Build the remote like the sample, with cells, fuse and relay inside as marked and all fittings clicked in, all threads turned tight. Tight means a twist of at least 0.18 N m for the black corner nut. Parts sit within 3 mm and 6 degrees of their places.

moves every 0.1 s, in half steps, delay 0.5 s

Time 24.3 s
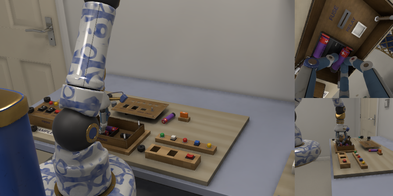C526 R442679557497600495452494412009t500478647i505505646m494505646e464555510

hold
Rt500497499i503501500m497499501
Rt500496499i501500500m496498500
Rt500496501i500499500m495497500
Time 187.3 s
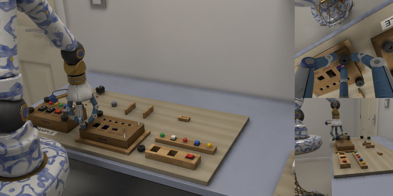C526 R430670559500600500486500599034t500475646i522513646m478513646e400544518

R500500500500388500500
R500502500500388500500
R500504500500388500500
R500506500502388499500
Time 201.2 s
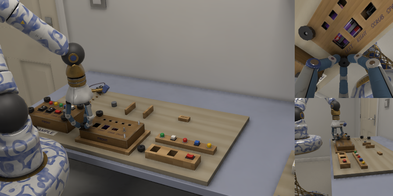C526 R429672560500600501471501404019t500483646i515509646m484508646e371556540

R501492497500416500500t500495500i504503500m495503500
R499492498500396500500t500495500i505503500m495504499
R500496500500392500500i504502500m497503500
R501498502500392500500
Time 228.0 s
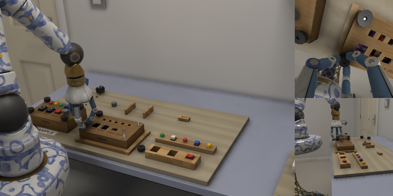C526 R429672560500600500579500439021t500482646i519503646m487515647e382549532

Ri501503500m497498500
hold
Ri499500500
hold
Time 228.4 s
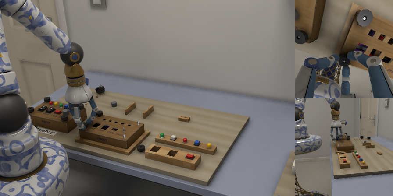C526 R429672560500600500579500438027t500479646i521507646m483515647e382549532

hold
R490478503500492500500t500499500i501501500m499500500
R478460510502480499500i501501500
R453468518504454498500
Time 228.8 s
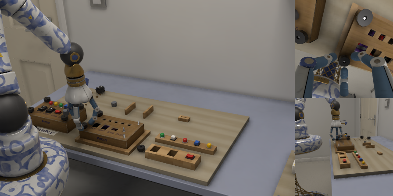C526 R429672560500600500579500438036t500474646i523513646m478513647e382549532

R429486529503430496500
R413496537503416494500
R410498539503412494500
R409498537503412494500
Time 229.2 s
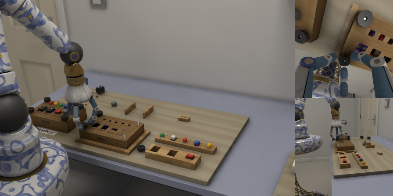C526 R428670560500600500580500440036t500474646i523513646m478513647e381548529

R407498538503412494500
R407500538502410492500
R410502539502412490500
R417508535502418490500
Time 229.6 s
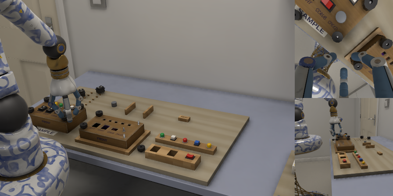C526 R417666565502600503597498475037t500473646i524514646m477513647e380544518

R426520531502428492500e463516520
R454536520502454495500
R481544510500480500500
R496528502
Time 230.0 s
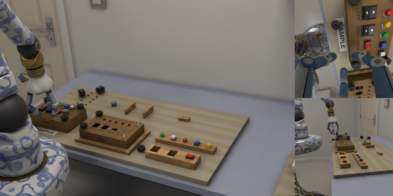C526 R394666574506600508587491549038t500473646i524514646m477513647e378544515

R502508499501500502500
hold
R500500500
hold
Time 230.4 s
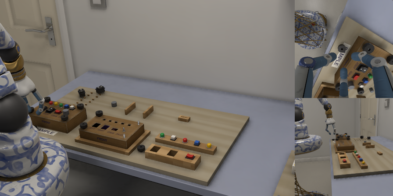C526 R378671581508599512550486585038t500473646i524514646m477513647e369547520

hold
hold
hold
hold
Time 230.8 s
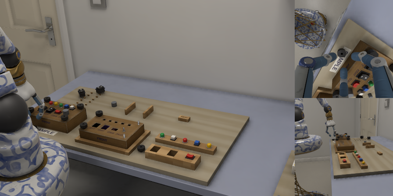C526 R378674581507599512548486587038t500473646i524514646m477513647e368549523

hold
hold
hold
hold
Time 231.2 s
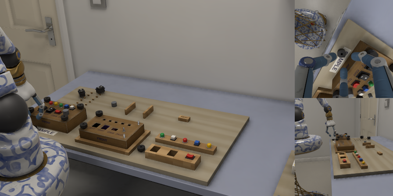C526 R378674581507599512548486586038t500473646i524514646m477513647e368549523

hold
hold
hold
hold
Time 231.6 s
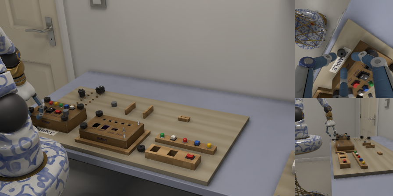C526 R378674581507599512548486586038t500473646i524514646m477513647e368549523

hold
hold
hold
R502514499
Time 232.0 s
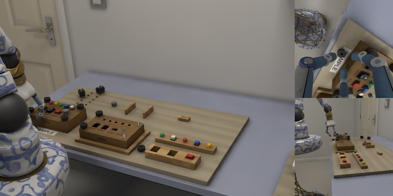C526 R378674581507599512548486586038t500473646i524514646m477513647e368549523

R501530497499500498500
R501536497
R502534499
R500528500
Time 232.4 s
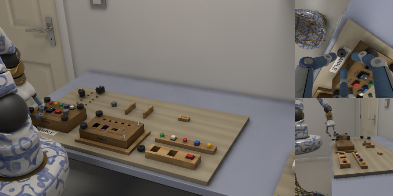C526 R378674581507599512548486586038t500473646i524514646m477513647e368549523

R500520500
R500510500
hold
hold
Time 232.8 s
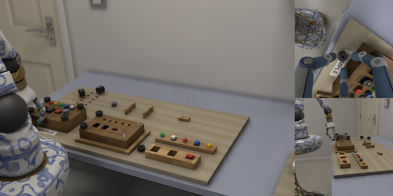C526 R378680581508599512548486586038t500473646i524514646m477513647e366551527

hold
Rt500505500i495497500m505497500
Rt500510500i491495500m510495500
Rt500506501i495497500m505497500
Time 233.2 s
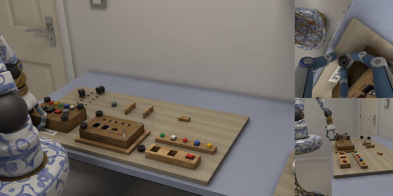C526 R378684581508599512548486586038t500473646i524514646m477513647e366553531

Rt500503499i495497498m506497498
Rt500506497i491495496m509494495
Rt500508496i489494495m511493494
R502494499i490495496m510494495
R502482499i491496496
R500480500
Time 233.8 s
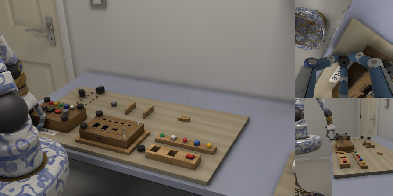C526 R378684581507599512548486586025t500480646i518511647m483510647e366553531

hold
R500498500
hold
hold
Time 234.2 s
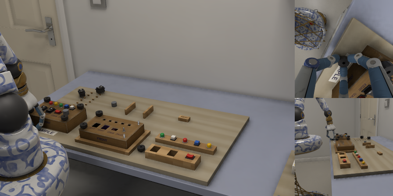C526 R378684581507599512548486586020t500481646i516509646m484508646e366553531

R502470499500496500500
R507442496499492498500
R526432486496478497500
R550436478494462497500
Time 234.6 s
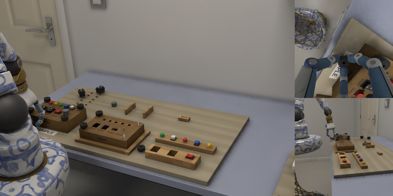C526 R378681581507599512548486586020t500481646i516509646m484508646e366552528

R573454466493444495500
R588474458493430495500
R596488456490422494500
R600496454490418494500
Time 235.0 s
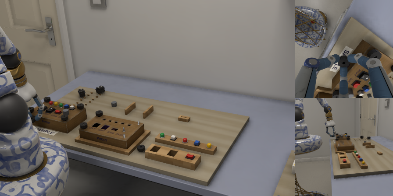C526 R379673580507599512544486589020t500481646i516509646m484508646e369549523

R601500451492418493500
R603502450492418493500
R602502453493418495500
R602502453491418496500
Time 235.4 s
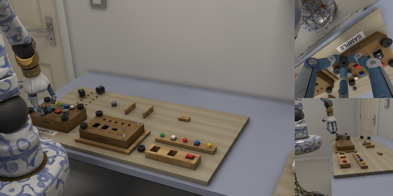C526 R396664572505599510500490599020t500481646i516509646m484508646e385542512

R602502453493418495500i492495496
R602502453494418497500
R603500452494418497500
R600500454494420497500e522512545
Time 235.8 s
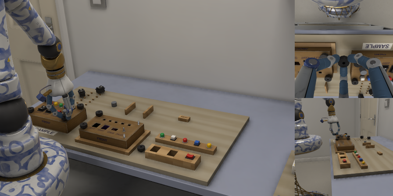C526 R415664563504600507448496585020t500481646i516509646m484508646e394541507

R580502462495436498500
R558502473496452497500
R549502476497460499500
R547502477497464499500e537506496
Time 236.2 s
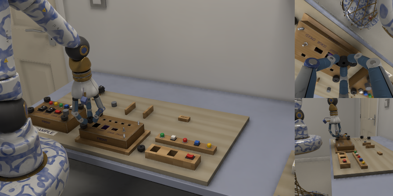C526 R437664553501600505408500539020t500481646i516508646m484508646e397542510

R542502480497468499500e548500470
R534500482497474499500e549498456
R529496487500478500500e543500457
R519496492502488499500e523500472
